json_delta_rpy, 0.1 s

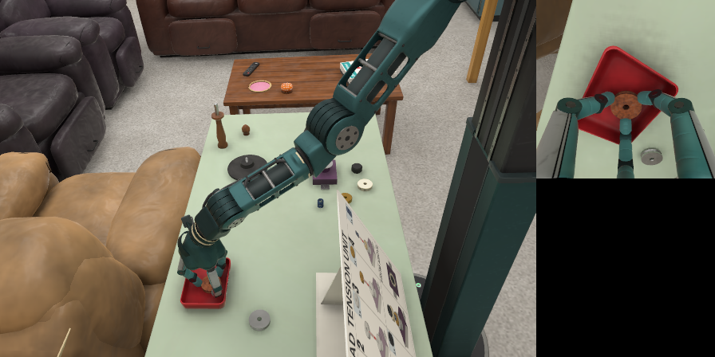R 566 230 20, 0 0 -100, -100 0 0, 39, tips 0 -27 152, 24 14 152, -25 15 153. Base. Camera 346 836 844, 8 -76 -65, -100 -4 -7

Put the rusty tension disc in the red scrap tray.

{"arm": {"grip": 0.17, "thumb": {"thumb_x": 0.0, "thumb_y": -4.9, "thumb_z": 2.2}, "index": {"index_x": 6.0, "index_y": 2.4, "index_z": 2.3}, "middle": {"middle_x": -6.0, "middle_y": 3.4, "middle_z": 2.2}}}
